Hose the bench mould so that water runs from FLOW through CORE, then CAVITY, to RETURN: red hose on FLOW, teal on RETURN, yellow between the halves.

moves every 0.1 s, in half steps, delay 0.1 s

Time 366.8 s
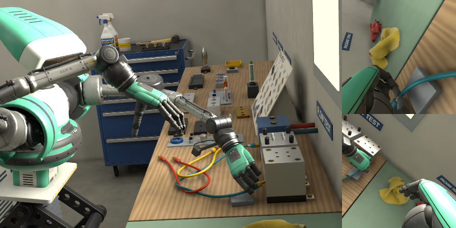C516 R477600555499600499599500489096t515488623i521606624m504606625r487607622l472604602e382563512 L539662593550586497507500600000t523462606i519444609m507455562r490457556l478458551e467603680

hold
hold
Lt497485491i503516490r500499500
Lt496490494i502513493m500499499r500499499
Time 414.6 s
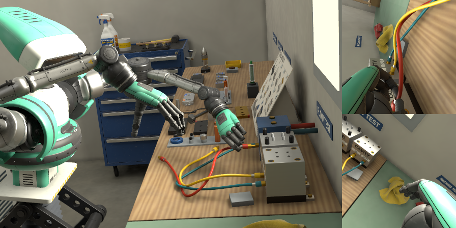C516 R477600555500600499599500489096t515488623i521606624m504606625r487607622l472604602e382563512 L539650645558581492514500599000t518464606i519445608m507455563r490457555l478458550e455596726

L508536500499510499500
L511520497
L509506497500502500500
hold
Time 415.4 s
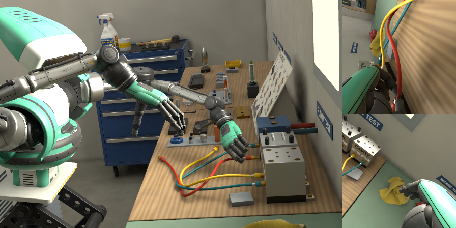C516 R477600555499600499599500489096t515488623i521606624m504606625r487607622l472604602e382563512 L541661645559580486523500597000t518464606i519445608m507455563r490457555l478458550e456603724

L503498500500500497500
L504498499
L504498499
hold
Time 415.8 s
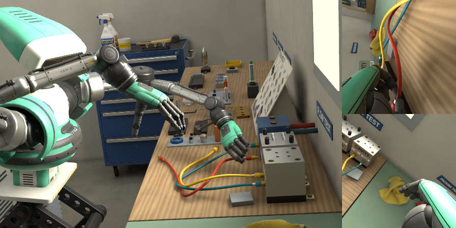C516 R477600555499600499599501489096t515488623i521606624m504606625r487607622l472604602e382563512 L541660645560579486522500597000t518464606i519445608m507455563r490457555l478458550e457603724

L504500499
L506500497
L507500496
L509500494
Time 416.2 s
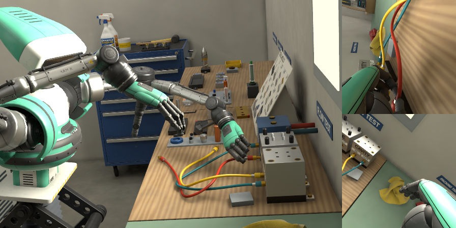C516 R477600555499600499599501489096t515488623i521606624m504606625r487607622l472604602e382563512 L542660644560579486522500597000t518464606i519445608m507455563r490457555l478458550e457603723

L511500497
L514500500
L520498503
L523500503
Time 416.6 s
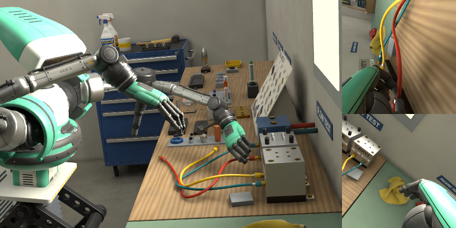C516 R477600555500600499599500489096t515488623i521606624m504606625r487607622l472604602e382563512 L544661643559579486523500597000t518464605i519445607m507455563r490457555l478458550e458604721

L528500503
L530500505
L534498506i504517490
L537500506
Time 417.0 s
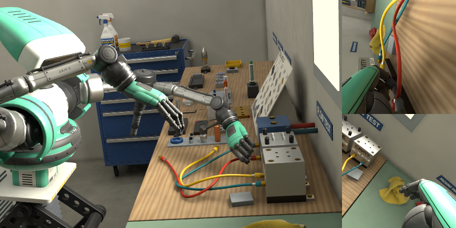C516 R476600555500600499599500489096t515488623i521606624m504606625r487607622l472604602e381563512 L546661644559579486523500597000t518463604i519445606m507455563r490457555l478458550e459605719

L535500505i503517491
L530500505
L520498503
L507496502
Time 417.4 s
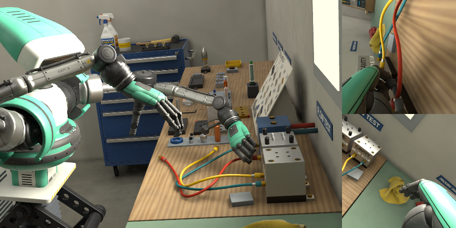C516 R476599555500600499599500489096t515488623i521606624m504606625r487607622l472604602e381563512 L548661644560579486523500597000t519463603i519445605m507455563r490457555l478458550e460606718

L499494499
L493494496e498486507
L493496496
Li503517489
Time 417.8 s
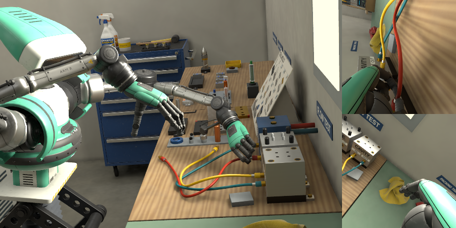C516 R477600555499600499599501489096t515488623i521606624m504606625r487607622l472604602e382563512 L546661644560579486522500597000t518464605i519445607m507455563r490457555l478458550e459605720

hold
hold
L501498499
L503498500r499500500
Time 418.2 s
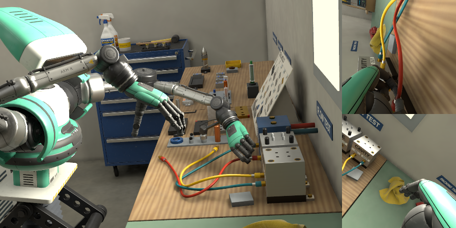C516 R477600555499600499599501489096t515488623i521606624m504606625r487607622l472604602e382563512 L546661644560579486522500597000t518464605i519445607m507455563r490457555l478458550e459604720

Lt501487493i502511493m500501502r499501502l501501502
Lt500498499i500500498m500501506r500502506l501503504
Lt500505502i499492500m500501510r500501506l500502506
Lt499507503i498491501m500500509r500502508l501502507
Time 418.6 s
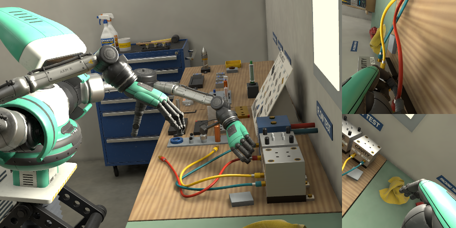C516 R477600555499600499599500489096t515488623i521606624m504606625r487607622l472604602e382563512 L546661644560579486523500597000t518464605i519445607m507456565r490458558l478459552e459604720

Li498492501m500500503r500501505
Lt499503500i499497501m500500502
Lr500500502l500500501
Lt500499499i500501500r500500501
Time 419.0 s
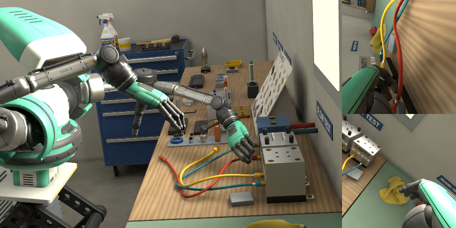C516 R477600555499600499599501489096t515488623i521606624m504606625r487607622l472604602e382563512 L547660643560579486522500597009t517470607i517436608m507456573r490460565l479461559e459604719

Lt500499499
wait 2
L494474500
L486448505500496500500
L473428521500484500500
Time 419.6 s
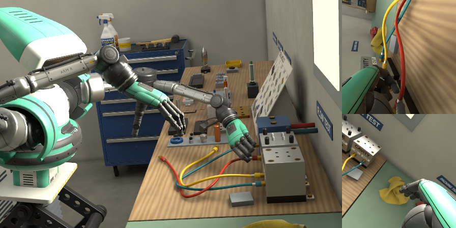C516 R477600555499600499599501489096t515488623i521606624m504606625r487607622l472604602e382563512 L546657644560579486522500598008t517469606i518436608m507457574r490460566l479461559e459604720

L460428539500470500500e462424556
L457446559501458501500
L459470567501450501500
L461488572500446503500e450452546
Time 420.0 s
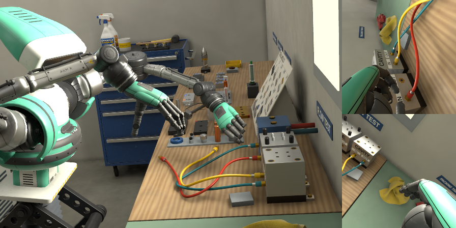C516 R477600555499600499599500489096t515488623i521606624m504606625r487607622l472604602e382563512 L538645653561579501499499600008t517469606i518436608m507457574r490460566l479461559e452590730

L462492576500444503500e451482547
L461500580500442503500
L461504583499438501500
L462514584500434500500
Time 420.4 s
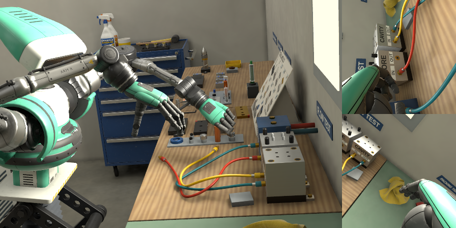C516 R477600555499600500599501489096t515488623i521606624m504606625r487607622l472604602e382563512 L531644668556580521466500594008t517469606i518436608m507457574r490460566l479461559e441584740

L463526583500432500500
L466538577500434500500
L472548569501440501500
L476550556501448501500e507510496
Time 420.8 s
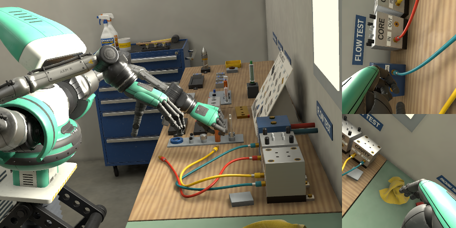C516 R477600555499600499599501489096t515488623i521606624m504606625r487607622l472604602e382563512 L521651687539581544424501565008t517469606i518436608m507457574r490460566l479461559e435589746

L482542542501460501500
L488526528501474501500
L494514514501488501500
L499504504
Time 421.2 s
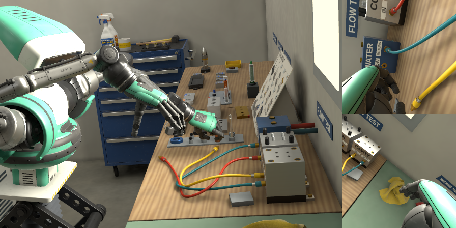C516 R477600555499600499599500489096t515488623i521606624m504606625r487607622l472604602e381562512 L518658695526581553410500544008t517469606i518436608m507457574r490460566l479461559e436591746

hold
hold
L500518503
L501536504500500497500
L503544506
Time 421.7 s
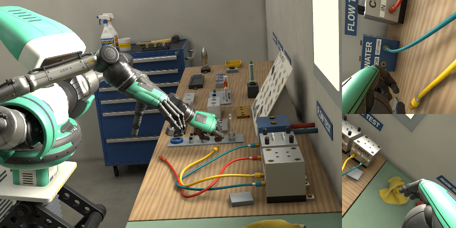C516 R477600555499600499599500489096t515488623i521606624m504606625r487607622l472604602e381563512 L518659696526581553410500544008t517469606i518436608m507457574r490460566l479461559e436592746

L503540506
L501534504499500499500
L501526501
L500520500
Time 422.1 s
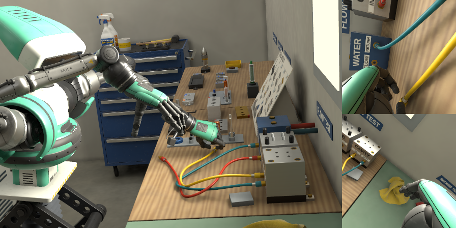C516 R477600555499600499599501489096t515488623i521606624m504606625r487607622l472604602e381563512 L518667697527580553410501544008t517469606i518436608m507457574r490460566l479461559e437595745

L500518500
L499512501
hold
hold
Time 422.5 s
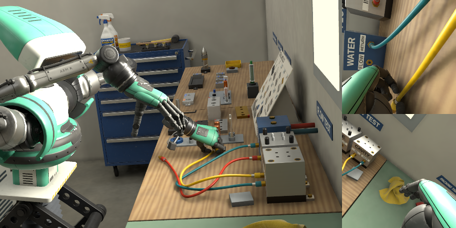C516 R477600555499600499599500489096t515488623i521606624m504606625r487607622l472604602e381563512 L519671697527580553410502544008t517469606i518437608m507457574r490460566l479461559e438596745

Lt500498500i500503500
L500502500t500496500i500505500
hold
Lt500497500i500505500
Lt500498500i500505500
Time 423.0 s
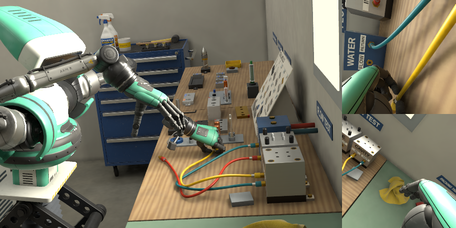C516 R477600555499600499599500489096t515488623i521606624m504606625r487607622l472604602e381563512 L519671697527581553410502544004t517467606i518439608m507456574r490460566l479461559e438596744

Li500505500
Lt500498500i500505500
Lt500502500i501505500
Lt501498498i501504498
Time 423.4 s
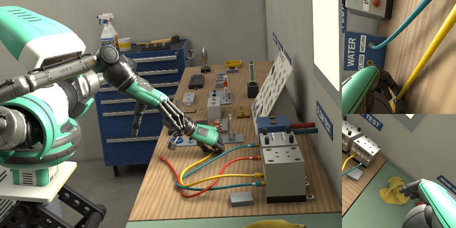C516 R477600555499600499599500489096t515488623i521606624m504606625r487607622l472604602e381563512 L519671697528581552410502544000t517465607i518443608m507456574r490460566l479461559e438596744

Lt501490494i502511493m500500498r500500497l500499498
Lt502482490i503516489m500500497l501500497
Lt502481489i504517488m500500497r500500497l501499497
Li504517489m500500497r500500497l501499497
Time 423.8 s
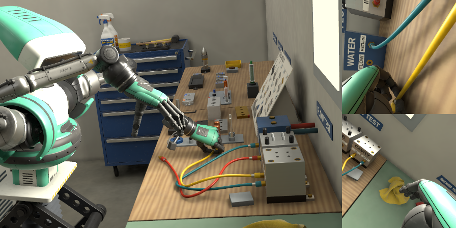C516 R477600555499600499599500489096t515488623i521606624m504606625r487607622l472604602e381563512 L519671697527581552410502544000t518465606i519445608m507456572r490460564l479461558e438596744

Lm500500497r500500497
Lt502483490m500500497r500500497l500500498
Lm500500497r500500497l500500498
Lm500500497l500500498
L499498501m500500497r500499497l500499498
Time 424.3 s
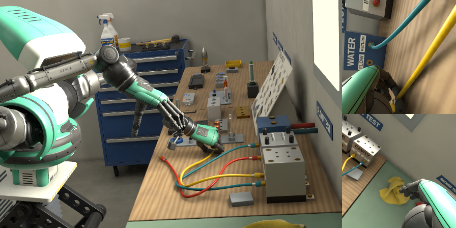C516 R477600555499600499599500489096t515488623i521606624m504606625r487607622l472604602e381563512 L519671697527581553410502544000t518463606i519445608m507456568r490460560l479460554e438596745

L500478500500502500500
L501452496500506500500m500499497l500499498
L505422476500518500500t502486492i503514491r500499498
L511408453500532500500t501491495i502510494m500499498l500499498
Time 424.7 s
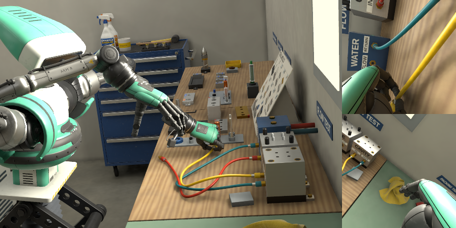C516 R477600555499600499599501489096t515488623i521606624m504606625r487607622l472604602e381563512 L519667696528581552411502545000t518464606i519445608m507456564r490459557l478459552e436595746

L517408431500546500500t501492496i502509495
L521420415501554501500t501491496r499498499
L526444400501558501500t501489494i502511493e529466478
L530470390500560500500t501487493i502513492l500500501e543468461
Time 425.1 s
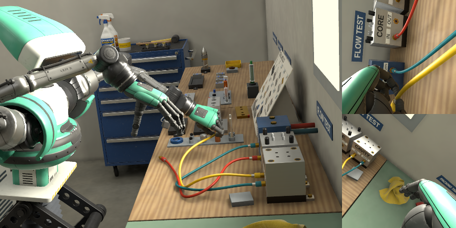C516 R477600555499600499599500489096t515488623i521606624m504606625r487607622l472604602e381563512 L522649683542580542428501570000t518464606i520445608m507455563r490458555l478458550e436590746

L532492383499560501500t501485492i501515491e553476451
L534498380499560501500t501484490i501516489e557478441
L530510382499560501500t502482489i503518488e562480429
L530508384500558500500e558492427
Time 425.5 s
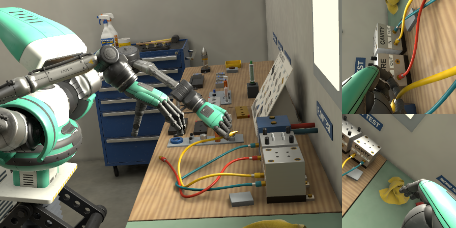C516 R477600555499600499599501489096t515488623i521606624m504606625r487607622l472604602e382564512 L529646659555581522463500593000t518464606i520445608m507455562r490457555l478458551e446584736

L530508396500552500500e553516432
L525508411499546501500e545536443
L519506434497534500500
L512504455497524500500
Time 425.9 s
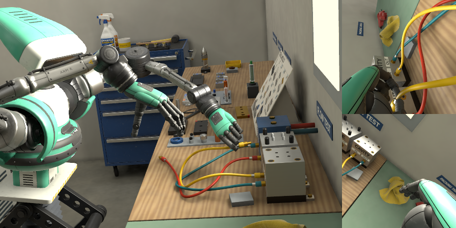C516 R477600555499600499599501489096t515488623i521606624m504606625r487607622l472604602e382563512 L535647636559581501500499600000t518464606i519445608m507455562r490457555l478458551e457586722

L503502477
L500500492500506500500
hold
Lt502481489
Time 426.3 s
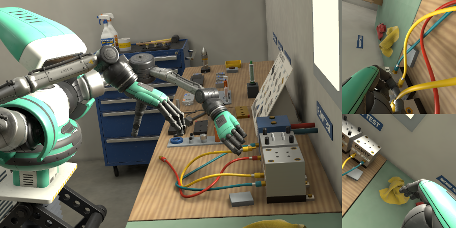C516 R477600555499600499599500489096t515488623i521606624m504606625r487607622l472604602e382563512 L537647630558581493511500599000t518464606i519445608m507455562r490457555l478458551e460591718

L499504501
L500524503500502503500
L503544503500506508500
L503554503501508510500
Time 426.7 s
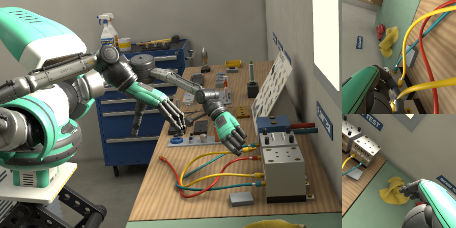C516 R477600555499600499599500489096t515488623i521606624m504606625r487607622l472604602e382563512 L537649630558581493512500599000t518464606i519445608m507455562r490457555l478458551e460592718

L504552501501508510500
L508538500501506507500t502483490i503517489
L513522499500504503500t501487493i502513492l501500499
Lt501491496i502509495
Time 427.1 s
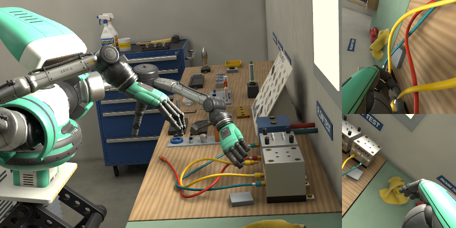C516 R477600555499600499599501489096t515488623i521606624m504606625r487607622l472604602e382563512 L538660630552585491517500599000t518464606i519445608m507455562r490457555l478458551e461600715

L501502499
L500498500500500500500
Ll500500501
hold
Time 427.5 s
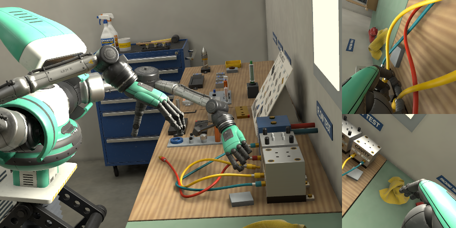C516 R477600555499600499599500489096t515488623i521606624m504606625r487607622l472604602e382563512 L539661630552585490518500598000t519464606i522445609m507455562r490457555l478458550e462602713

hold
L503494503
L503488506
L501488504
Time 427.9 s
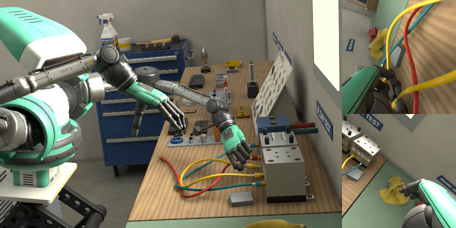C516 R477600555499600499599501489096t515488623i521606624m504606625r487607622l472604602e382563512 L540660630551585490518500598000t519464606i522445609m507455562r489457555l478458551e462602713

hold
L500498500
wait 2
L500498500
L500496500
hold
